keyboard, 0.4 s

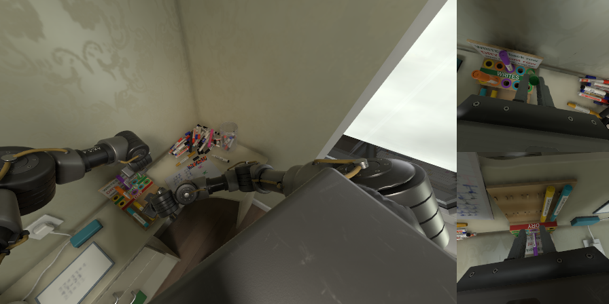R -342 658 269, -61 72 32, -40 6 -91, 27. L -434 598 402, -52 78 34, 54 0 84, 17. Base. Camera 758, 0 76 65, 100 0 0

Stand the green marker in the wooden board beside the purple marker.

R> a1 s1 L> a22 f1 w13 k7 l10 x17
